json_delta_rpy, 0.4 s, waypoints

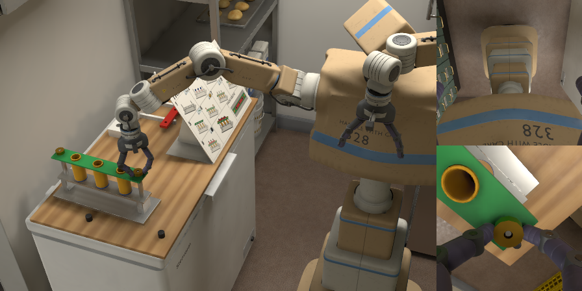R 313 -697 195, 0 0 -100, -63 77 0, 22, tips 0 -21 145, 0 18 146. L 285 -10 434, 0 0 -100, 0 -100 0, 126, tips 0 75 146, 0 -74 147. Base. Camera 1487 87 1390, -72 -31 -63, -36 93 -5

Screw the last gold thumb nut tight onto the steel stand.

{"right": {"position": {"x": -1.3, "y": -0.9, "z": 0.3}, "rotation": {"roll": -0.4, "pitch": 0.2, "yaw": -56.2}, "grip": 0.06, "thumb": {"thumb_x": 0.0, "thumb_y": 14.1, "thumb_z": -5.5}, "index": {"index_x": 0.0, "index_y": -22.0, "index_z": -9.6}}, "left": {"position": {"x": -0.4, "y": -0.1, "z": 0.2}, "rotation": {"roll": 0.1, "pitch": 0.0, "yaw": 0.0}}, "base": {"forward": -0.2, "left": 0.2, "turn_left": 0.0}}
